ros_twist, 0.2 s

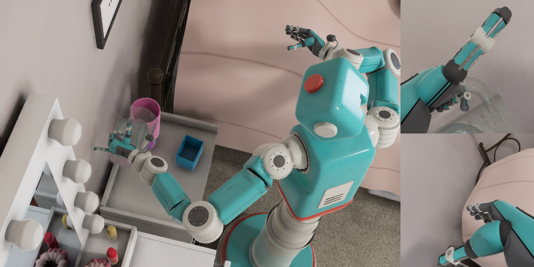R 337 -8 524, 39 91 -12, 89 -41 -18, 63, tips 10 -8 81, 14 69 82, 3 70 83, -8 70 80, -19 69 68. L 317 470 338, 96 -13 -25, -18 -96 -20, 0, tips 81 -13 27, 6 -16 60, 3 -25 44, -6 -24 40, -32 -86 46. Camera -362 588 1609, 41 -23 -88, -35 -94 8

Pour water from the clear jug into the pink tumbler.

right_twist: {linear: {x: 0.000, y: 0.000, z: 0.000}, angular: {x: 0.00, y: 0.00, z: 0.00}}
right_gripper: {position: 0.063}
right_thumb: {thumb_x: 0.000, thumb_y: 0.000, thumb_z: 0.000}
right_index: {index_x: 0.000, index_y: 0.000, index_z: 0.000}
right_middle: {middle_x: 0.000, middle_y: 0.000, middle_z: 0.000}
right_ring: {ring_x: 0.000, ring_y: 0.000, ring_z: 0.000}
right_little: {little_x: 0.000, little_y: 0.000, little_z: 0.000}
left_twist: {linear: {x: 0.029, y: -0.012, z: -0.004}, angular: {x: -0.01, y: 0.05, z: -0.01}}
left_gripper: {position: 0.000}
left_thumb: {thumb_x: 0.000, thumb_y: 0.000, thumb_z: 0.000}
left_index: {index_x: 0.000, index_y: 0.000, index_z: 0.000}
left_middle: {middle_x: -0.003, middle_y: 0.001, middle_z: -0.005}
left_ring: {ring_x: -0.005, ring_y: -0.002, ring_z: -0.002}
left_little: {little_x: 0.000, little_y: 0.000, little_z: 0.000}
